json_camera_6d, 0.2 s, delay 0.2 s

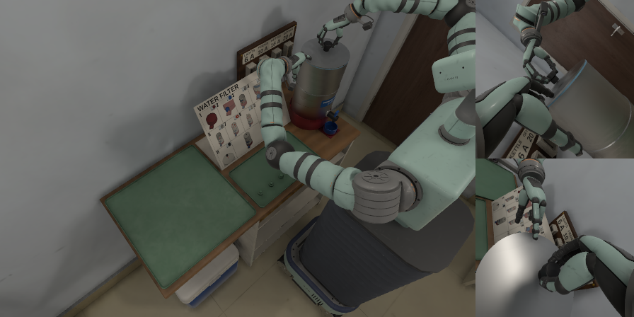R 338 -426 1099, 1 55 83, -98 -15 11, 24, tips 13 22 104, 18 58 105, 3 59 105. L 244 -339 1105, 41 11 90, -59 79 16, 58, tips 12 11 103, 13 -84 105, 6 -36 62. Base. Camera 1870, 0 -55 -83
{"right": {"position": [0.338, -0.426, 1.099], "rotation": [-0.183, 0.819, -0.544, -0.983, -0.149, 0.106], "gripper": 0.024, "thumb": [0.013, 0.022, 0.104], "index": [0.018, 0.058, 0.105], "middle": [0.003, 0.059, 0.105]}, "left": {"position": [0.244, -0.339, 1.105], "rotation": [0.699, 0.597, -0.392, -0.586, 0.794, 0.165], "gripper": 0.058, "thumb": [0.012, 0.011, 0.103], "index": [0.013, -0.084, 0.105], "middle": [0.006, -0.036, 0.062]}, "base": [0.000, 0.000, 0.000]}

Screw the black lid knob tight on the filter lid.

{"right": {"position": [0.338, -0.427, 1.101], "rotation": [-0.774, 0.528, -0.349, -0.633, -0.642, 0.433], "gripper": 0.009, "thumb": [0.014, 0.029, 0.102], "index": [0.018, 0.051, 0.103], "middle": [0.004, 0.054, 0.104]}, "left": {"position": [0.244, -0.337, 1.109], "rotation": [0.699, 0.598, -0.392, -0.591, 0.792, 0.153], "gripper": 0.043, "thumb": [0.012, 0.011, 0.103], "index": [0.014, -0.074, 0.107], "middle": [0.006, -0.036, 0.061]}, "base": [0.000, 0.000, 0.000]}
